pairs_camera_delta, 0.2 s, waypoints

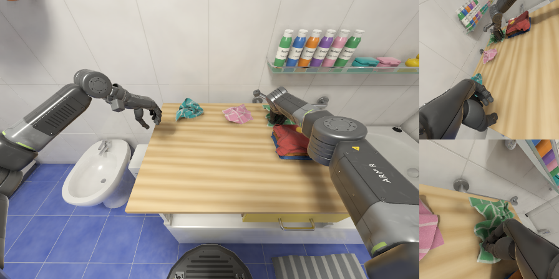R 331 -95 817, -1 68 73, 69 -53 50, 0, tips 14 47 124, 22 50 125, 5 47 125, -13 47 121, -28 49 109. L -224 -61 598, 0 67 74, -76 48 -44, 24, tips 15 -28 125, 21 -66 125, 4 -66 125, -12 -67 121, -28 -69 109. Base. Head 0 45. Camera 1374, 0 -67 -74

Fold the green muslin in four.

R: position x=+1 y=+3 z=+4 rotation rx=-0.2 ry=-0.1 rz=+0.1 thumb thumb_x=+7 thumb_y=+39 thumb_z=-23 index index_x=-3 index_y=-24 index_z=-13 middle middle_x=+0 middle_y=-12 middle_z=-7 ring ring_x=+0 ring_y=+0 ring_z=+0 little little_x=+0 little_y=+0 little_z=+0 | L: position x=+0 y=+0 z=+1 grip=+1 thumb thumb_x=+0 thumb_y=+1 thumb_z=+0 index index_x=+0 index_y=+0 index_z=+1 middle middle_x=+0 middle_y=+0 middle_z=+0 ring ring_x=+0 ring_y=+0 ring_z=+0 little little_x=+0 little_y=+0 little_z=+0
